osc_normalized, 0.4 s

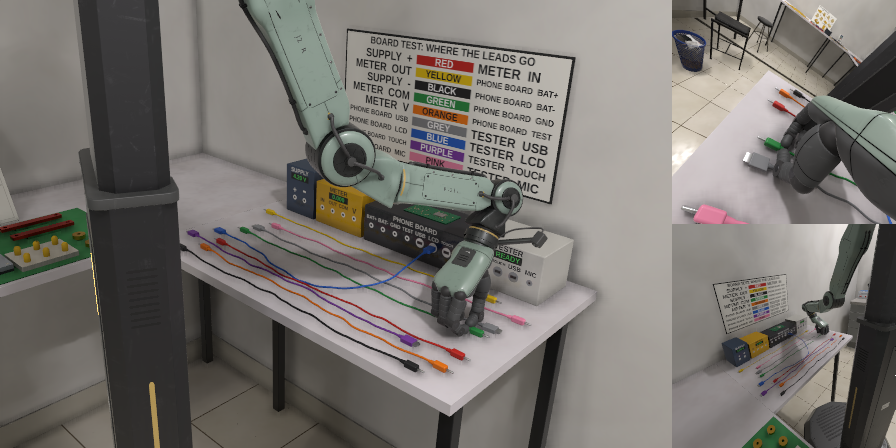R 449 -108 -2, 3 -8 -100, -93 -36 0, 0, tips 22 42 129, 25 63 131, 8 53 90, -13 49 79. Base. Camera -195 -1003 643, 36 85 -38, 93 -38 3

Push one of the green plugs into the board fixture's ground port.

[0.007, -0.005, 0.055, -0.005, -0.005, 0.035, 1.00, 0.006, 0.036, -0.016, 0.005, -0.032, -0.021, 0.001, 0.001, -0.037, 0.000, 0.003, -0.033, 0.000, 0.000, 0.000]
